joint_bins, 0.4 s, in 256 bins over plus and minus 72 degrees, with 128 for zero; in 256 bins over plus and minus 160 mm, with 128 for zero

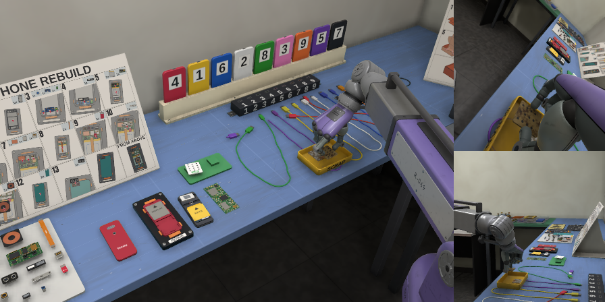R joints 69 87 141 34 -105 -115, 335 -484 45, 1 1 -100, 65 76 1, 12, tips 17 24 105, 17 70 105, 7 32 70, -8 29 64, -17 31 57. Torso joints 592. Base. Camera 363 553 851, 18 -75 -63, -96 -26 3

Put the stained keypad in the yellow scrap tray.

129 127 130 127 128 126 23 128 126 129 128 129 129 128 129 133 128 128 132 128 128 132 128 128 128 128
